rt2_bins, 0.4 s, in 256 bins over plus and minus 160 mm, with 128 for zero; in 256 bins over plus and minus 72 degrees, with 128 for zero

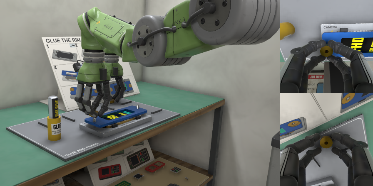R 637 -164 880, -1 0 -100, -40 -92 1, 24, tips 18 -20 146, 18 20 147, -18 20 147, -18 -20 147. L 445 96 924, 0 0 -100, -5 -100 0, 3, tips 19 10 146, 18 -9 146, -18 -9 146, -18 9 146. Base. Camera -182 646 1192, 62 -75 -24, -76 -64 4

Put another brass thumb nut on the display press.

0 128 128 124 128 128 128 207 128 128 128 128 128 128 128 128 128 128 128 128 128 128 128 128 128 128 255 128 127 128 128 128 128 128 129 128 128 128 128 128 128 128
